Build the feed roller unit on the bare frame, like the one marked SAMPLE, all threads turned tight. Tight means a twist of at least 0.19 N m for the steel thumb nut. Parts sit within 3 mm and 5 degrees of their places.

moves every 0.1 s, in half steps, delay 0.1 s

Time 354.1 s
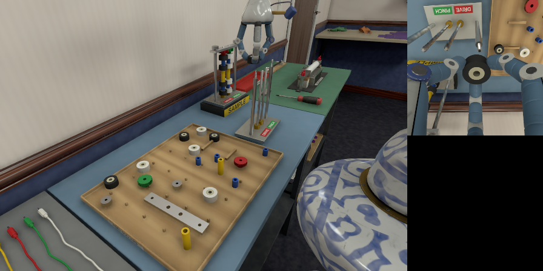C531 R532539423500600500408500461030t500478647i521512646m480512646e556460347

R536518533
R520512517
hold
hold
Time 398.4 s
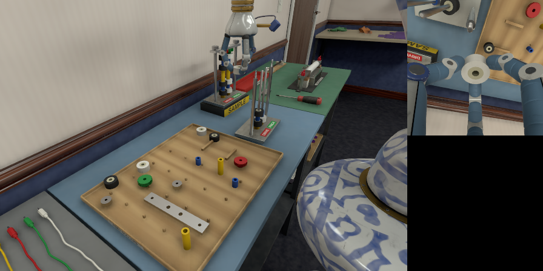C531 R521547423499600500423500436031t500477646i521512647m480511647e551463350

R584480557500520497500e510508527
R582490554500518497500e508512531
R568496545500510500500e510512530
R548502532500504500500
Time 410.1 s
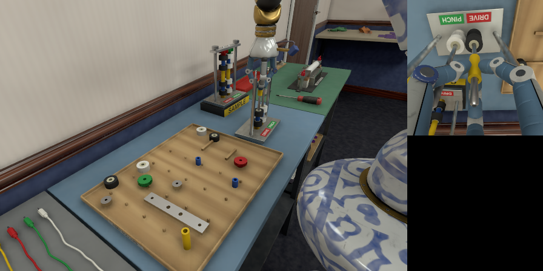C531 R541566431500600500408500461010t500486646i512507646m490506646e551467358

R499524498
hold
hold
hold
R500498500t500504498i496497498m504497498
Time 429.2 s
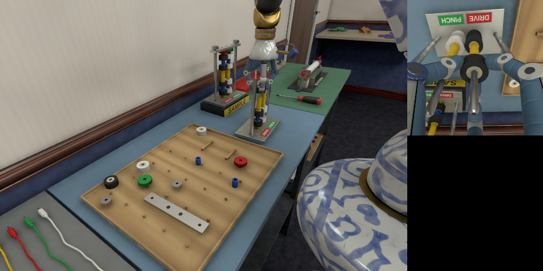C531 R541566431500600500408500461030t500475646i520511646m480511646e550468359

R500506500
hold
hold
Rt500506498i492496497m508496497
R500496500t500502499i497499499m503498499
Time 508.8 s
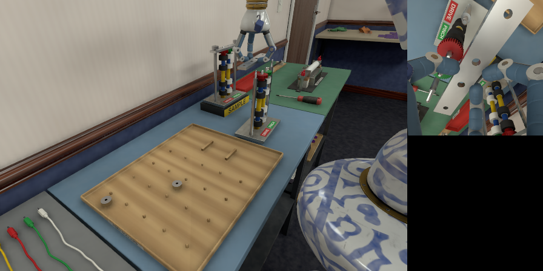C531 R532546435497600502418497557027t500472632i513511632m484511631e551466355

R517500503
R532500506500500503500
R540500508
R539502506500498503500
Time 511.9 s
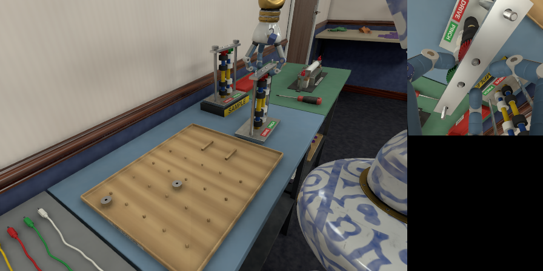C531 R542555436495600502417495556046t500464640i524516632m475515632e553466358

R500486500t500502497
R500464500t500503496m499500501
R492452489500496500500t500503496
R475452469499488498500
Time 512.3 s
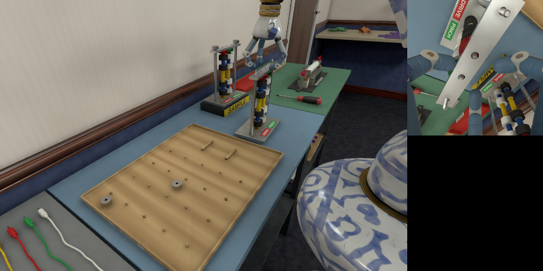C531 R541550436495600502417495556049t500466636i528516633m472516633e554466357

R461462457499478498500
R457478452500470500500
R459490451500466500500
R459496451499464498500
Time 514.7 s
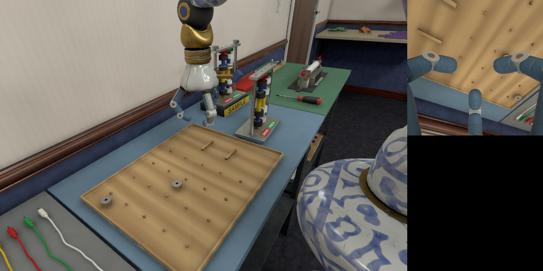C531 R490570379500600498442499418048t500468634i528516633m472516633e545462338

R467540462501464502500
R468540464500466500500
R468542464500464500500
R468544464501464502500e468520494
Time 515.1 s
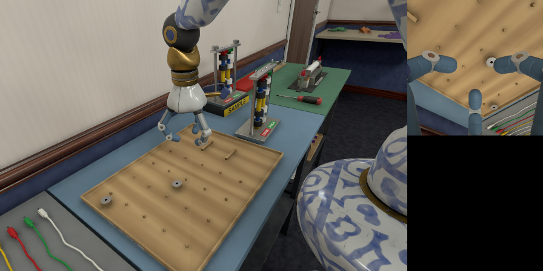C531 R484578372500600499463499407048t500468634i528516633m472516633e539466338

R471546464501466502500
R471548464501468502500
R473546470501476502500
R477542475
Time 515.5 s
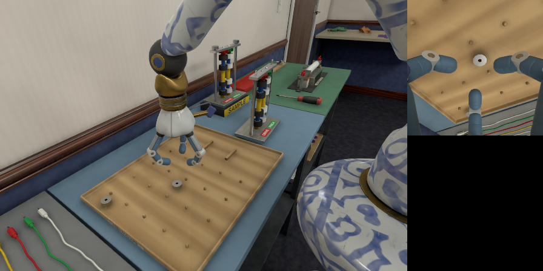C531 R476589364500600500491500400048t500468634i528516633m472516633e532471338

R486532481
hold
hold
hold
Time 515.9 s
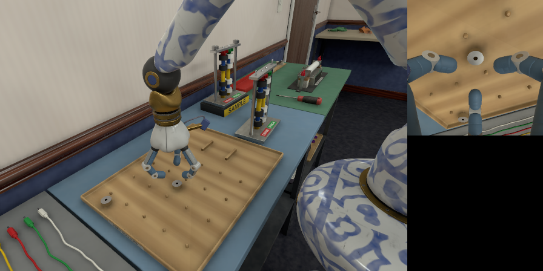C531 R473595361500600500493500400048t500468634i528516633m472516633e527475337

R500500500
R500504500t500502499i497498500m502499499
R500524500t500504499i496497500m504498499
R500546500
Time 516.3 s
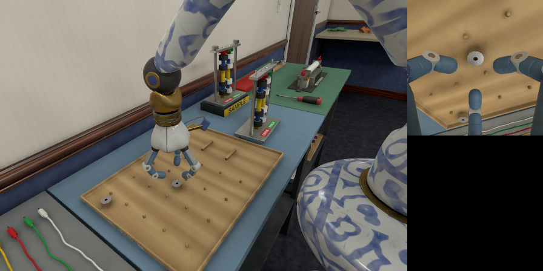C531 R473596361500600500493500400046t500469633i527515633m473516633e527475338

R500556500m503498500
R501552502
R501530502t500501500
hold
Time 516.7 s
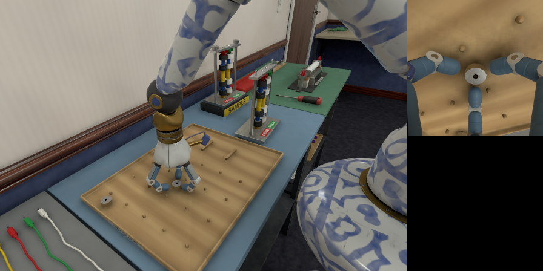C531 R474607361500600500493500400039t500472633i524513633m476514633e522481340

hold
hold
R500500500t500503500i497499500m503499500
Rt500505500i495498500m504497500
Rm504497500
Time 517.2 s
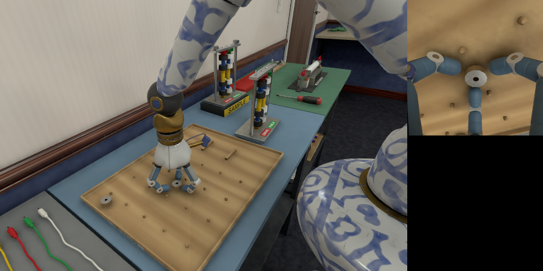C531 R474607361500600500493500400038t500473633i524513633m477513633e522481340

Rt500503500i496497500m504497500
Rt500503500i496497500m505498500
Rt500503500i496497500m505498500
Rt500503500i495498500m505498500
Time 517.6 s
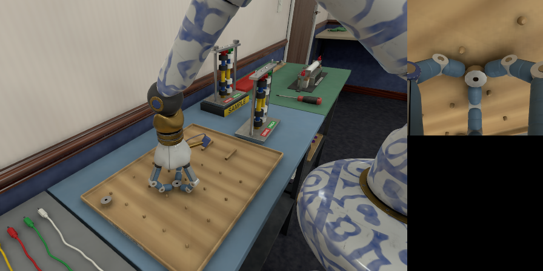C531 R474607361500600500493500400027t500478633i519511633m482510633e522481340

Rt500504500i499500500m500500499
Rt500501499i497499498m503499498
Rt500503497i494497495m506496495
Rt500504496i490494493m510494494
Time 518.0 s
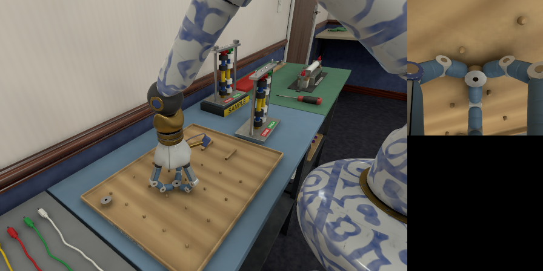C531 R474607361500600500493500400022t500481633i517510633m484510633e522481340

Rt500505496
R501496502t500505497i491495495m509496495
R504476505
R511454512
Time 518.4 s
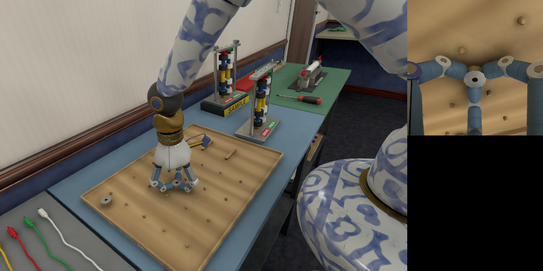C531 R474607361500600500493500400020t500481631i516509632m485508632e522481340

R531438529499502498500
R547428547499504498500
R555424559500506500500e559452506
R557426560500506500500
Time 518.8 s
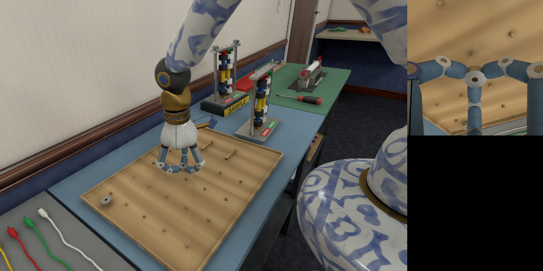C531 R480594367500600500491500400020t500481631i516509632m485508632e531473341

R559428561500506500500
R561430562499506498500
R561432562500506497500
R559432563502506499500
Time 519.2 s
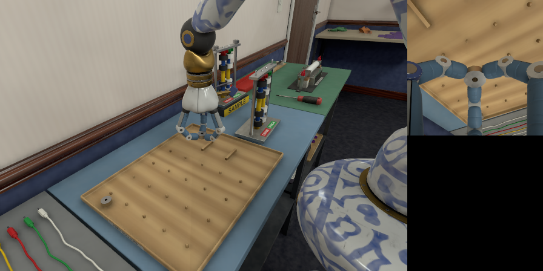C531 R493579380499600500487500401020t500481631i516509632m485508632e544464342

R561432562500506500500
R562434564
R561436567500506497500
R564438567500506497500m509498496
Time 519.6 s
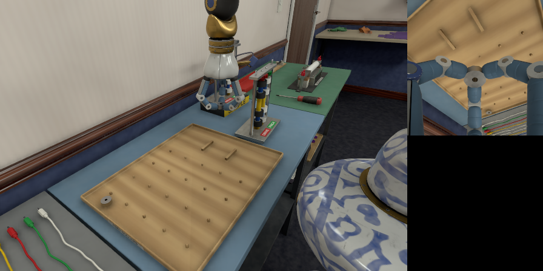C531 R505566391499600500483500401020t500481631i516509632m485508632e555459342

R564440567500506500500
R565442569500506500500
R565448569502506499500
R564454567502506499500
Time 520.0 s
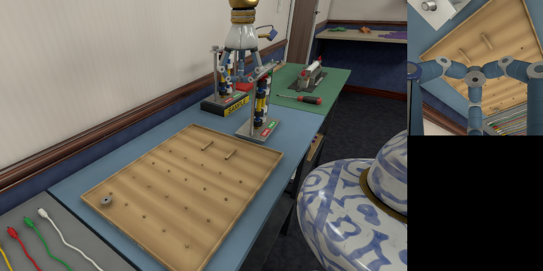C531 R519552406499600500479500402020t500481631i516509632m485508632e562457344

R553468555
R540482540
R521492522
hold
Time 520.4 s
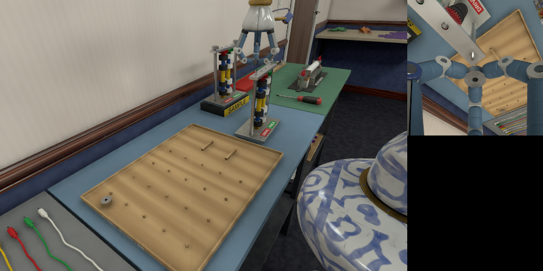C531 R533543419499600500476500403020t500481631i516508632m485508632e565458347

R500500500
hold
hold
R499508498
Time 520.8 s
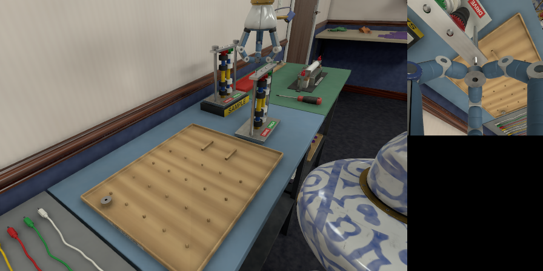C531 R534543420500600501476500403020t500481631i516508632m485508632e565458348

R496518498499500498500
R497522500
R499520498t500504498i491495494m509496494
R502516499
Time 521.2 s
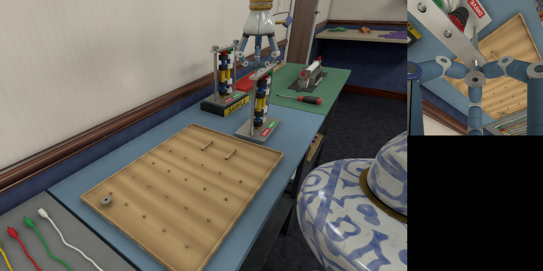C531 R533546420501600500476500403020t500481631i516508632m485508632e564458349

R500510500
R500508500
R500506500
R500504500
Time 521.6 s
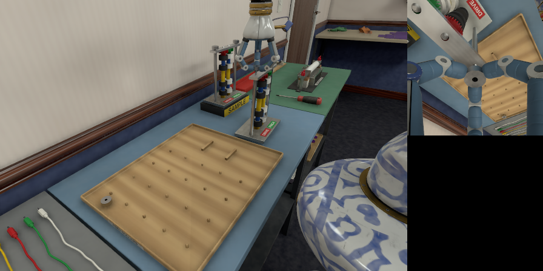C531 R534549420501600500476500403020t500481632i516508632m486508632e563459349

hold
hold
hold
R500504500
R500510500
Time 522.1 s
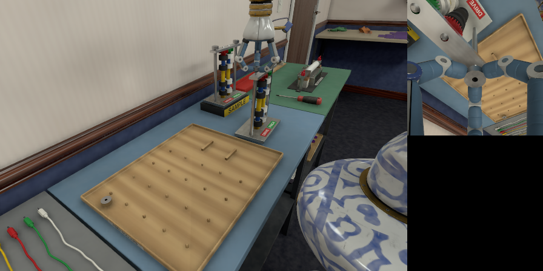C531 R534550420500600500476500403020t500481632i516508632m486508632e563459349

R500512500e492502499
R500510500500502500500
R499506498500512500500
R500502500500528500500
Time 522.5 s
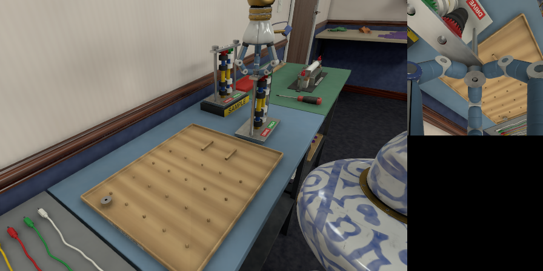C531 R533552420501600500475500403020t500481632i516508632m486508632e562459350

R498500501500560500500m508497496
R498500501500592500500
R498502501500606500500
R498502501500608500500
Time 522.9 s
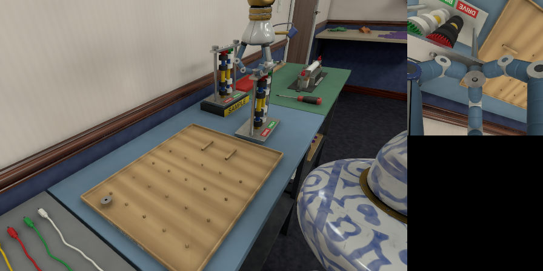C531 R533552420500600500430500429020t500481632i516508632m486508632e561460349

R498502501502608499500
R498502501502608499500
R500502500500610500500
R500502500500610500500e477506492
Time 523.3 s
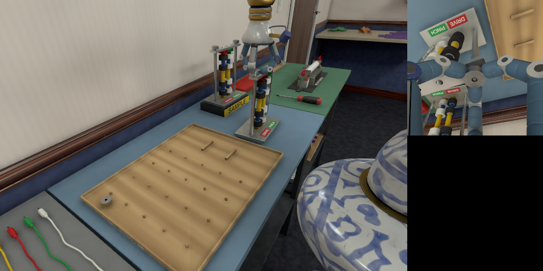C531 R533552420500600501400500503020t500480632i516507632m486508632e558460348

R500502500500608500500
R500502500500608500500
R500502500500608500500
R500502500500608500500
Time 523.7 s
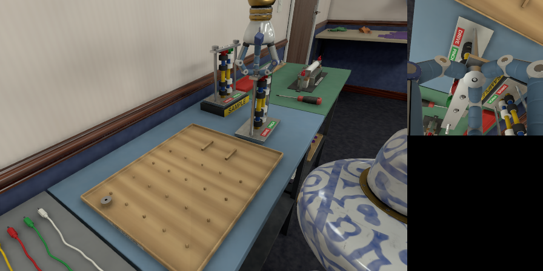C531 R534552420500600500426500567020t500480632i516507631m486508632e554461346

R500502500500610500500
R500502500500610500500e471510491
R500502500500608500500
R500502500499608498500i490497496
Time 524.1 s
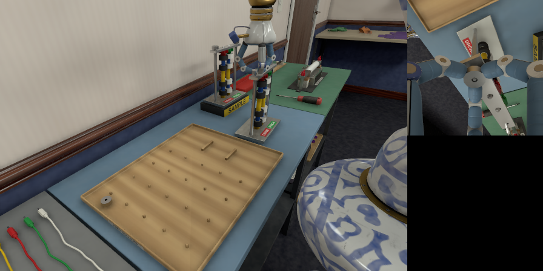C531 R534552420500600500499500600020t500480632i516507631m486508632e549462345

R500502500499608498500
R500502500502610499500
R500504500502610499500
R500504500500608500500e461520491
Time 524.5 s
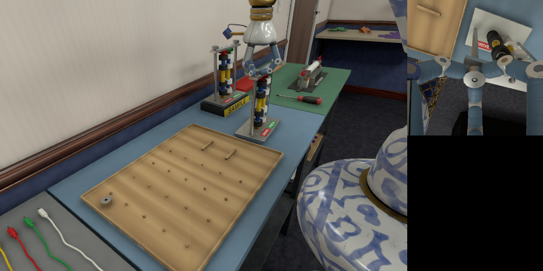C531 R534552420500600501579500562020t500480632i516508632m486508632e544465343

R500504500500608500500
R500504500499610498500
R500504500499610498500
R500504500499608498500t500505498i491497495m508495496
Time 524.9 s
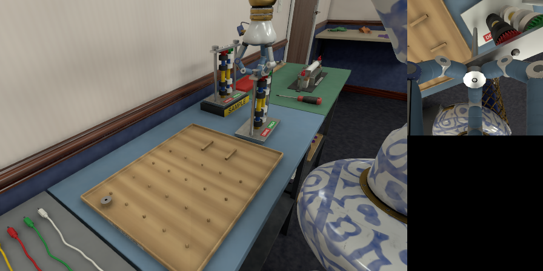C531 R534552420500600500600500495020t500481631i516508632m486508632e536469341

R500504500500608500500
R500504500502604499500e458534494
R500504500499580498500
R500504500499550498500
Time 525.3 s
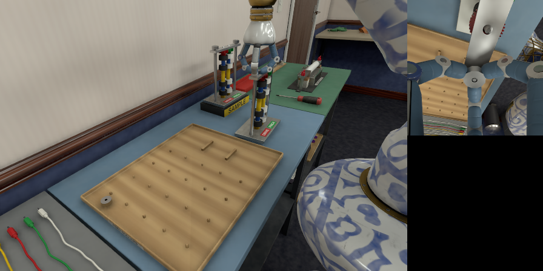C531 R534552420500600501566501425020t500481632i515508632m485508632e528475339

R501504502500524500500
R500504500500508500500
hold
hold
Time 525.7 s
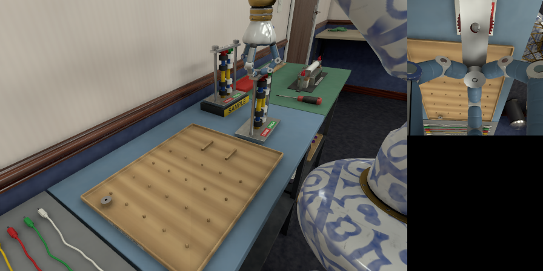C531 R533552420500600501547501412019t500481632i516508632m485508632e525477339

R501504502500496500500t500502499i495498498m504498498
R501504502500492500500t500499500i499500500m501500500
R503504500499482498500i501500500m499500500
R500504500499468498500t500498500i501500500m499501500
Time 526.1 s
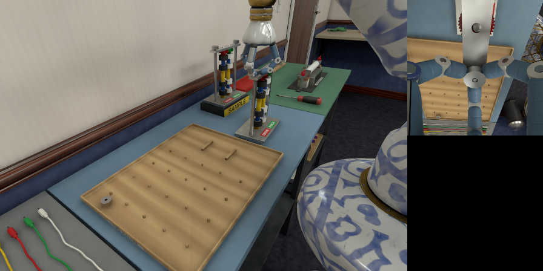C531 R533552420500600501550501413021t500480632i516509632m484508632e526477339

R500504500500436500500t500498500i502501500m499501500
R503500500498406501500t500497500i502501500m498502500
R501498502498394501500t500496500i505503500m494505500
R498498501501392502500m495504500
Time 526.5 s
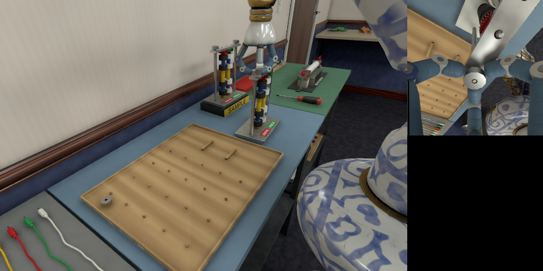C531 R534552420501600500587499451027t500477632i519510632m482509632e530473340

R499498498501392502500t500498501i503502500e532476504
R502498499500392500500
R500498500500392500500
R500498503498394501500
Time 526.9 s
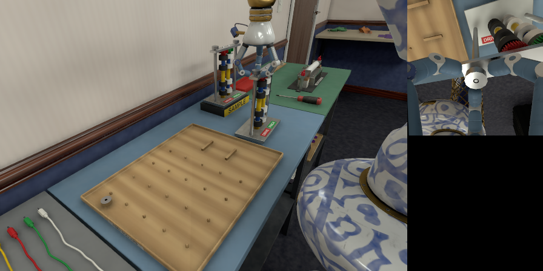C531 R534552420501600500598499520035t500474633i522512632m478513632e538467341

R500498500498394501500
R500498500500392500500
R500498500501392502500
R498498501498392501500
